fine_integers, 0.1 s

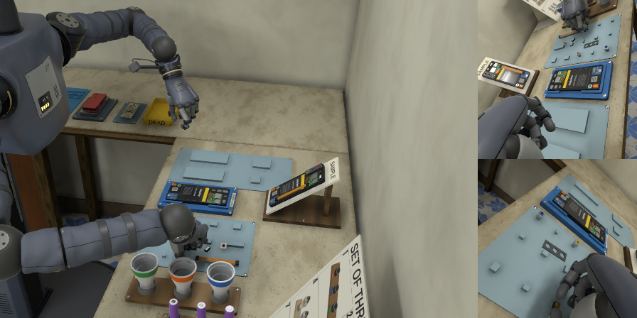R 504 -222 811, 0 0 -100, 0 100 0, 4, tips 17 33 107, 18 61 108, 7 43 74, -10 40 66, -21 39 60. L 404 187 922, 0 0 -100, -67 74 0, 23, tips 16 -20 107, 17 -73 108, 6 -43 74, -10 -40 66, -22 -39 59. Base. Camera 714 -1049 1644, -9 83 -55, 99 13 3
50367,-22230,81090,-31,31393,-46,446,1740,3269,10670,1809,6103,10792,658,4327,7359,-988,4031,6603,-2116,3933,5980,40402,18682,92185,-11226,29330,30,2281,1604,-2049,10677,1698,-7321,10785,595,-4339,7389,-1024,-4020,6580,-2166,-3910,5945,0,0,0

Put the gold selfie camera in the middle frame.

50412,-22243,80805,-35,31387,-42,482,1733,3291,10658,1888,6044,10777,656,4335,7377,-993,4029,6606,-2172,3927,5928,40408,18700,92174,-11227,29331,28,2305,1602,-2057,10676,1703,-7293,10712,597,-4340,7400,-1029,-4013,6584,-2099,-3929,5877,0,-1,-3
